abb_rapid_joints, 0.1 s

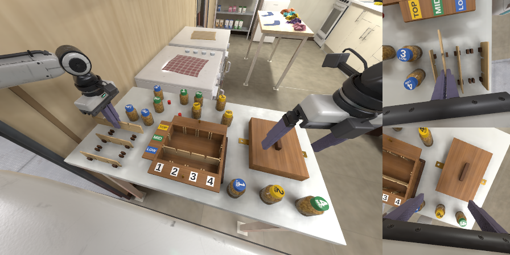R joints 121 51 -109 122 104 -82 55, 397 -199 188, 11 2 -99, 20 -98 0, 128. L joints 108 77 -114 108 91 -82 -59, 405 405 86, 1 0 -100, -100 0 -1, 3. Torso joints 378. Base. Head 15 51. Camera 143 20 501, 61 16 -78, 26 -97 0
T_ROB_R: MoveAbsJ [120.9,51.3,-109.0,121.5,104.0,-81.7,55.0], vmax, fine, tool0;
T_ROB_R: g_MoveTo 128.0;
T_ROB_L: MoveAbsJ [107.7,76.9,-113.6,108.5,91.4,-82.3,-59.4], vmax, fine, tool0;
T_ROB_L: g_MoveTo 3.2;
Set_torso [378.0];
Set_base [0.0,0.0,0.0];
Set_head [14.9,51.1];

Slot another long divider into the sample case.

T_ROB_L: MoveAbsJ [111.0,72.3,-112.9,111.1,94.7,-85.1,-52.8], vmax, fine, tool0;
T_ROB_L: g_MoveTo 0.2;
Set_base [-0.2,0.0,0.0];
Set_head [14.8,51.1];
